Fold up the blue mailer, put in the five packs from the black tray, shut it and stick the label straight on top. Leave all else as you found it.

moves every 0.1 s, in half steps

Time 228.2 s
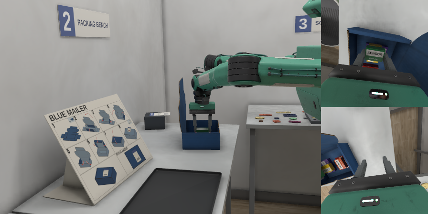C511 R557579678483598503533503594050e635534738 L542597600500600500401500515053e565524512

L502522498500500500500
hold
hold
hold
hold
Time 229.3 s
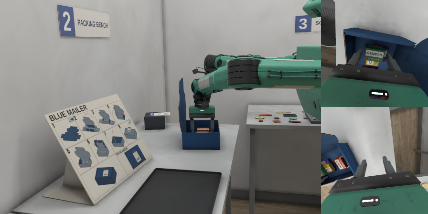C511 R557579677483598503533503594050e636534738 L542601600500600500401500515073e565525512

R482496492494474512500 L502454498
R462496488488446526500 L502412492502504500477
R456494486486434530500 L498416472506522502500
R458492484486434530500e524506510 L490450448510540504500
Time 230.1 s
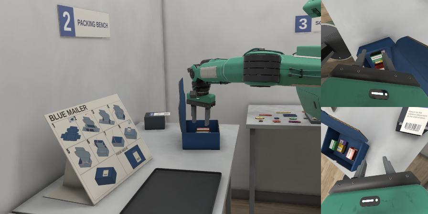C511 R542578672463584460450518585050e643538741 L537583579500599517425489566050e573521484

R462494484484434530500 L468480424534536494500
R464494486484434530500 L460480450542494478500
R466492486486434532500 L458484478540462468500
R472492486486438530500 L458486496538442464500
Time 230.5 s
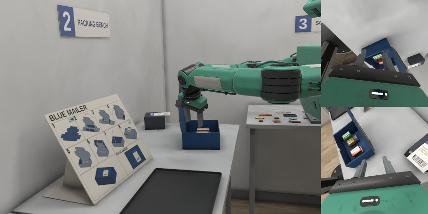C511 R533577669472570434413510548050e636545737 L529579568511589544425479563050e579530469

R484496490490462518500 L460486508534436462500e508528486
Re482508490 L458484508534434460500
L458482508534434460500
R504494500 L460482506532438464500
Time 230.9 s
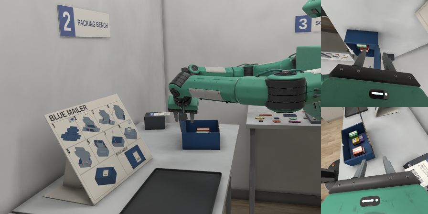C511 R531576668478565427406505532050e632547735 L519576570507572570401496515050e582535466

L476494502520462478500
hold
hold
hold
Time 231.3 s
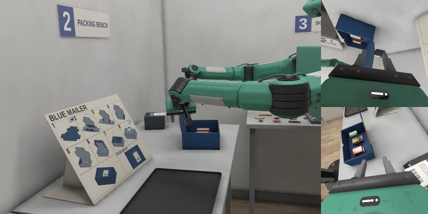C511 R531576668478565427406505533050e632547735 L516575570502565576400505498050e583538464

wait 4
L502498500
hold
L502498500
hold
R498498480500498500486 L506498518500500500486
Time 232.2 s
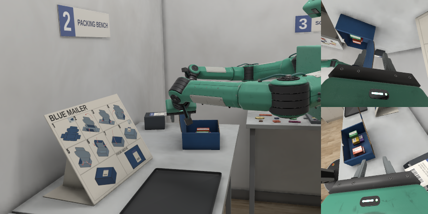C511 R531576668478565427406505533050e632547735 L516575571502565576400505498046e583538464

R490498448 L510498552500498500500
R486498434502506500464 L512500568500492500471
R492498444502520500500 L512500560500482500500
R500496460502532502500 L512496542498468502500
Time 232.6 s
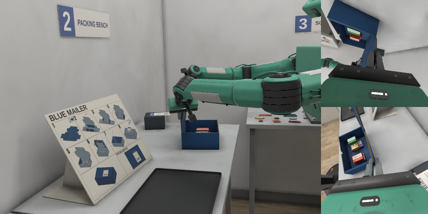C511 R528576656472566430409505541006e628548733 L518576583495565575401505488005e580536469

R506498472502542502500e520482514 L514496528498458502500e502442496
R508498480502548500497 L514496518498452500500
R508496486502548500500 L512496510498450500500
R506498486500546500505 L512498510498452500500e498428518
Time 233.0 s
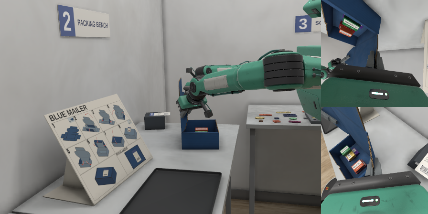C511 R529576653452567443425504566003e633544736 L520575587472567569409504459005e581521469

R508498486500544500500 L512498510498456500500e494472516
R508498486502542500500e494506496 L510498508498458500500e490518512
R510498486504550500497e482534486 L512498508498450502500e482548520
R514498484504564500500e464546474 L516500508496434502500
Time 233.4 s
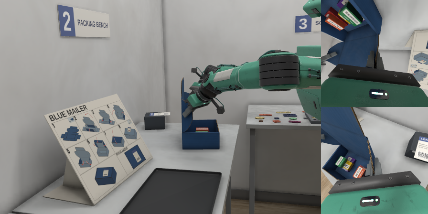C511 R531576650434568468457502590003e632545736 L523576589448568551432503427005e579521472

R516498482502576500504 L518498510498422502500
R518496484500580500500 L522496512498418502500e456498594
R518496486500568500500 L522494508498430502500e462484594
R514496490502540500500 L516494504496458502500
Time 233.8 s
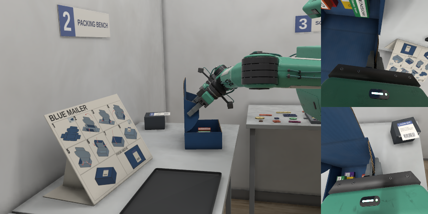C511 R534576647427568504507501600004e619552727 L527575591429568518477501403004e571522488

R518496502502514500540 L516496488498484500540
R532498526502496500500 L520498462500504500500
R540496544500486500540 L524496444500514500540
R536496554500484500500 L520496436500516500524
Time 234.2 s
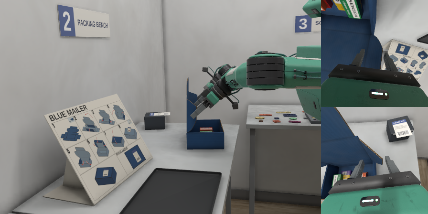C511 R541575653426567502503501600065e625551731 L531574583429568520474501404065e573522483

R524498568500484500500 L504498426500516500500e546500410
R512500588500482498500 L486502410500518500500e560500398
R502498588500484500500 L476500412500516500500e560504410
R494498568500488500500 L474498432500512500500e546502438
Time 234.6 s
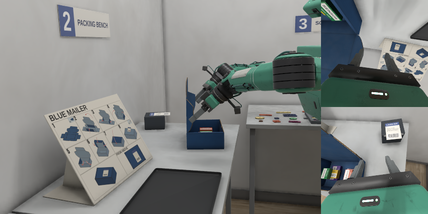C511 R543575671427568493491501600065e646545741 L528575566432568528463501407064e585522462

R476500544500492500500 L464500462
R450502522 L446502492500502500500
R446502504 L446502512
R466500492 L468500518
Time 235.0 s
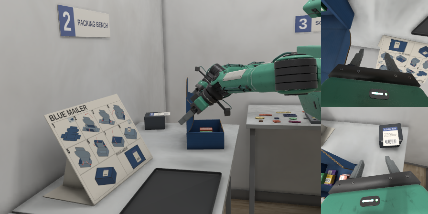C511 R533576675427568491489501599065e645545741 L517576565433568530461501408064e586523461

R494496476 L500496522
R518494456 L530494536e482496524
R526496438500492500500 L542496550502508500500e482494526
R520498432498478500500 L540498558502522500500e486494522
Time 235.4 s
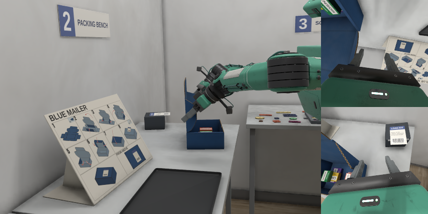C511 R536576665428568488484501599065e640547739 L523575574434568533456502410064e582522466

R506500432498460500500 L526500560502540500500
R488500440498440500500 L506500558502562498500
R478500452498432500500e480490492 L492500552502568498500e498472508
R476498462498440500500 L486498542504560500500e492462522
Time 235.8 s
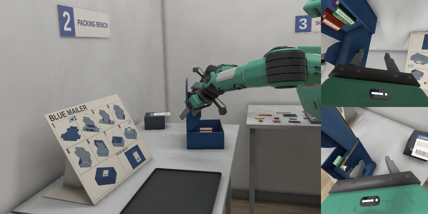C511 R533576653440567457445503583065e637546738 L523575585455568558423503436064e581519468

R478498470498450500500 L486498534504550502500e488488522
R480498470498452500491 L486498532502548502492e484538516
R482498468498450502500 L490498534502550500500e476590522
R482500466498446502500e472508484 L492502534502552500500e476616530
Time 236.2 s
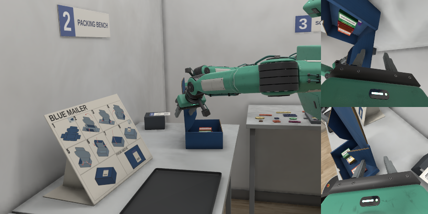C511 R528576648459566437418504557056e630548734 L520575593480567572405504469056e578525472

R484502462498442500500e434532454 L496502536504558500500e472606550
R488502458498432498500e416542436 L504502542504568498500
R494502462498436500460e424528438 L508500538504564500460
R502496478498464502460 L510498524504536500460
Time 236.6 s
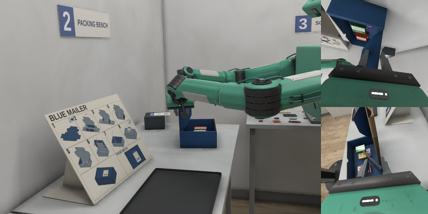C511 R525576640491564424401505516025e615553723 L520576600513564576401505513025e572542484

R510496488500490500490 L512496506502512500465
R510498492502500500492
R504498496502500500477 L506498500
hold
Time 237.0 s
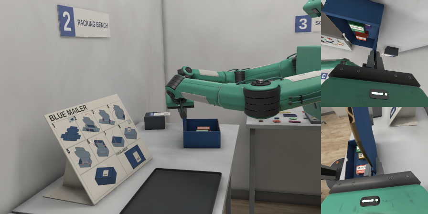C511 R526576639493563423401505513009e614553722 L521575601515564575401505516005e572543486

R500502498
hold
hold
hold
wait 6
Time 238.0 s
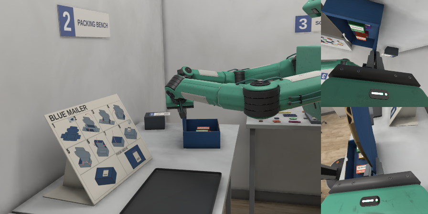C511 R526576640494563423401505512009e614554722 L521575601515564575401505516005e572543486

R502500504504504500540 L506498508500496500540
R502500512504504500540 L508498514500496500540
R502500518502504500540 L508500516498498500540
R504500520502502500540 L506500510498498500540
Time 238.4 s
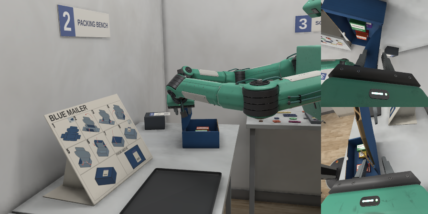C511 R526576642493564423401505514053e615553723 L522575603514564575401505515045e571542488

R514500534502500500527 L506500484500498500535
R524498554 L508498450
R530494570 L512496424
R530490574502500502500e542486532 L514496416498502504480
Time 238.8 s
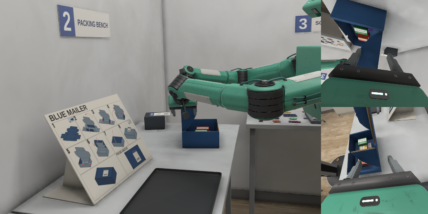C511 R529576651493564424401505514080e621553728 L523575597513564576401505514080e574543480

R522472560510502506500 L524502424490510520500
R514448536520506510500 L538504442482520540500
R508420514530508516500 L548506460474526554500
R502396502538510522500 L554508472470530560500
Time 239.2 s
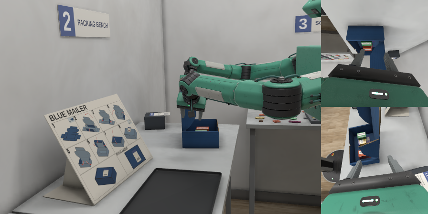C511 R533566662485573434402495517080e627545733 L530577582504575566406481527060e581538468

R500386500542512524500 L554506478470532562500e516454472
R500386498544512524500 L552506478470532562500e516460476
R496388484546512524500 L550504478468532564500e514468482
R492400464544510520500 L550504482466532562476e508470492
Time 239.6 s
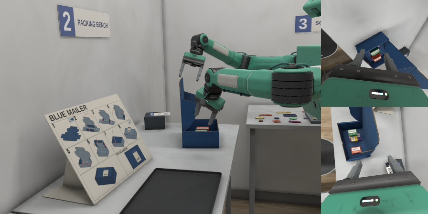C511 R533541661465586462406471520080e622530731 L541578577479584549433451555060e584530462

R484438432540508510500 L548508492464532558500
R476476406534508502500e412448422 L544514504460532556500
R470496392530506496500e410448408 L540520518454532552500
R472500390526506494500 L538524528448530548500
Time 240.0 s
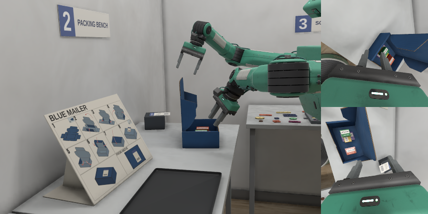C511 R528534643462592488408463516080e605518715 L551581578453582533472451583036e581524467

R474502392526504496500 L536526536446530546500
R478500400524504496500 L536526540446530546500
R488500436516504498500 L536526542444530546500
R498498478 L534522540448526542500
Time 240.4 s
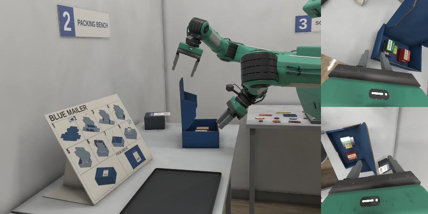C511 R523534624465593504407464513080e591511695 L557587584434573517502479598036e569520494

L522512528468516526500
hold
hold
L502500496
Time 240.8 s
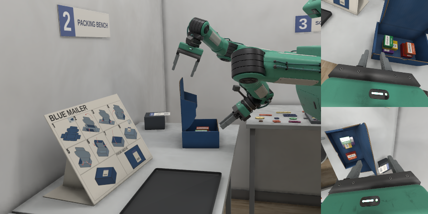C511 R523534624464593505408464513080e591511694 L560589589424564510514500599036e567518505

hold
hold
R504498502 L502498502
R502498502
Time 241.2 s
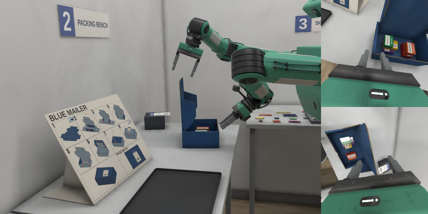C511 R523534624464593505408464513080e591511695 L561589589424564511514500599036e567518505

hold
R502498500
hold
hold
R504522500 L480516504
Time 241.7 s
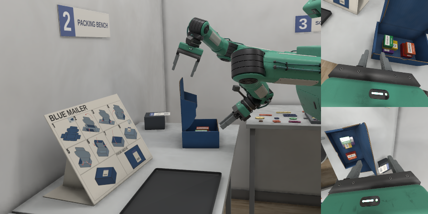C511 R523534624464593505408464513080e591511695 L560590589424564511514500599036e567519505

R506548502 L458534508
R506562506e502532516 L448540510
R508556506500498500460e504526516 L452534510500500500464
R512534502500498508460 L474520506
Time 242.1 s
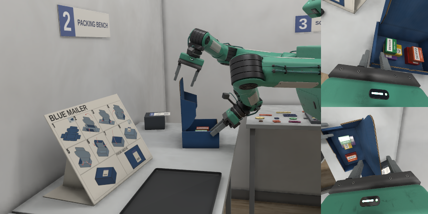C511 R523546625464593505408464512071e592517698 L550597591424565510513500599032e566523505

R514514498502500514460 L494506502
R516502496502500516460
R514502496502500516469 L502498498
R514504498502500516500
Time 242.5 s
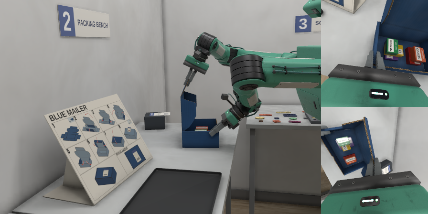C511 R527549624453588506413453511002e594518702 L549598592424564510513500599009e566524505

R510500500502502520500
R494502502504502528500
R474508504506500540500
R458518506508502552500
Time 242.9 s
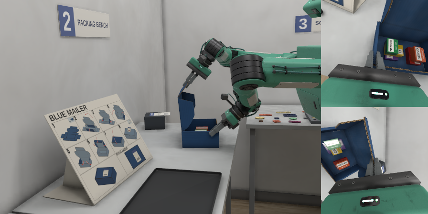C511 R525550625438578508423437510002e595521705 L549598592424565510513500599009e566523505

R450526508508502560500
R446538508508502564500e500550506
R448544508508502562500e496558500
R460542508508502550500e496554496 Le500502500
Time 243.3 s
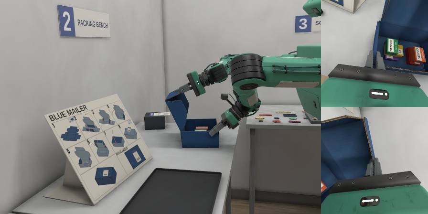C511 R513558626407536512465407505002e596530706 L549598592424565511513499599009e566523505

R476536506506502532522
R504532502502502514500
R534534496500502500540
R560528492498500484526
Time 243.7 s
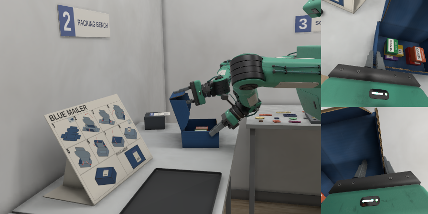C511 R516565626404526513474404503053e596538706 L549598592424564510513500599009e566523505

R574520490496500470523e506488510
R574520490494500448500
R564508490492500432500
R546488494492500434500
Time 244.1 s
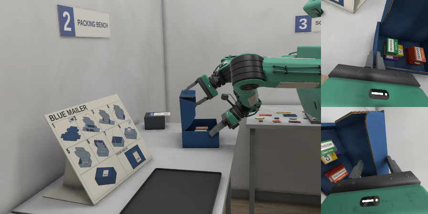C511 R530565624420559511441419508071e597532708 L549598592424564510513500599009e566524505

R528460496494500442500
R518420498492500440500
R512390496492500438500
R496386498492500440500
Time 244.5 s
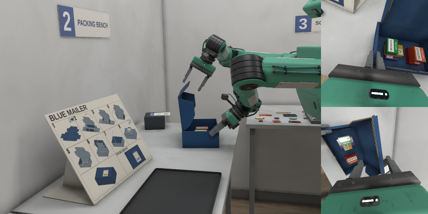C511 R532547624453588507413453512070e595520704 L549598592424564510513500599009e566524505

R470406500492500448500
R430438508494500464500e470462438
R398470512498500478500
R394490514498500486500
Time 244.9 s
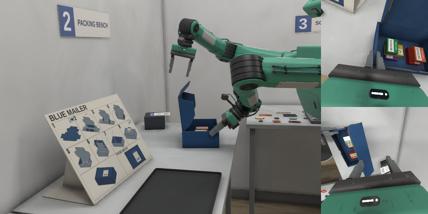C511 R515535626478597503403478513070e589512691 L549598591424564510513500599009e566523505

R412504512500500490500
R454534508
R490560502
R504548502500500502500
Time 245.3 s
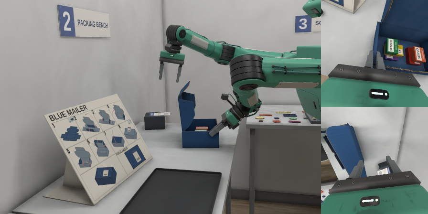C511 R507544627481598503403481513070e585515684 L549598591424564511513500599009e566523505

hold
hold
hold
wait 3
R502498498 L502498498
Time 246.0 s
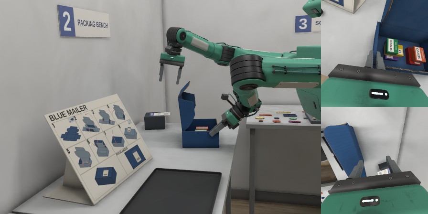C511 R507544627481598503403481513070e585516685 L549598591424564511513500599009e566523505

hold
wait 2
R550500536500500500505e524502554 L502498500500500500507
R598504564500500500512
R620516547
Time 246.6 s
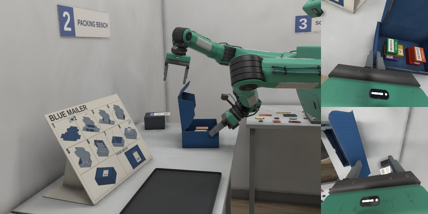C511 R517545634481598503403480513082e590517696 L549598591424564511514500599009e566523505

R618536507500500500500
R612562486e532534552 L500498496
R602580484500500498497e530538546
R574584490
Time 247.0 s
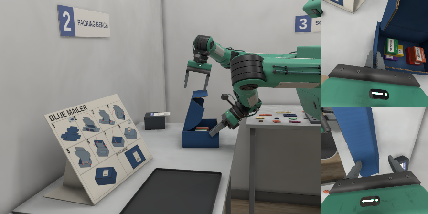C511 R538555633480598503403480513082e598524709 L549598591424564511514499599009e566523505

R542576494500500498497
R516564498
R500552500500500498497
R496536500500500494500
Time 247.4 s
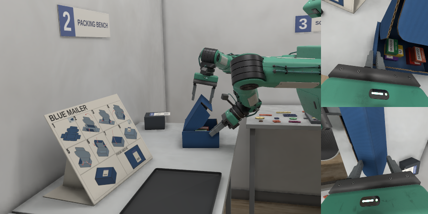C511 R545571633481598502403481513073e600531712 L549598591424564511514500599009e566523505

R498520500500500490497
R502512500
R506510498500500498497 L502498500500500500527
R510514498500500502500
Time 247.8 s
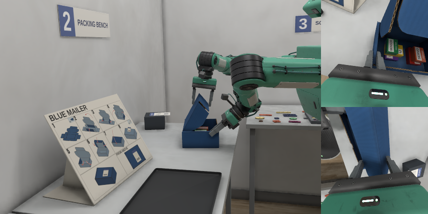C511 R545574633486599502402486513069e599533711 L549598591424564511513500599022e566523505

R516522498500500506500 L502498502
R520532498502500516500 L500498504
R522538498504500526500 L504494504
R522546498506500534500 L530474498
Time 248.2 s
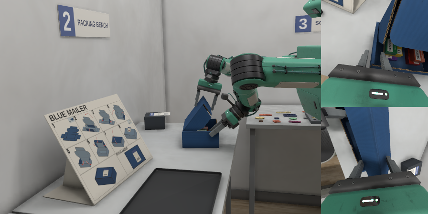C511 R548578632475597503404474513070e602535714 L549598592424564511513500599036e566523506

R522550498506500538500 L552454490500498498500
R522552498506500540500e516528514 L540454474502494494500
R520548498504500534500 L514466456506490486500
R526532496500500496500 L494466424514480474500
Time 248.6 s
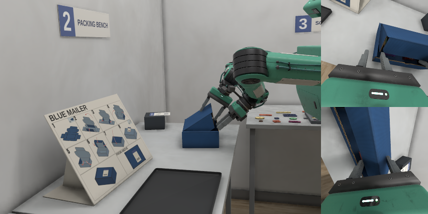C511 R553588632443582508419443511070e606541717 L557589587427568509509497600036e568518500

R534516494494500456500 L486462398518474464500
R540510492492500442497 L484456386520472460500e567476350
R542514492492500446500 L486458394520470462497
R530522496494500458500 L486472442514470472500
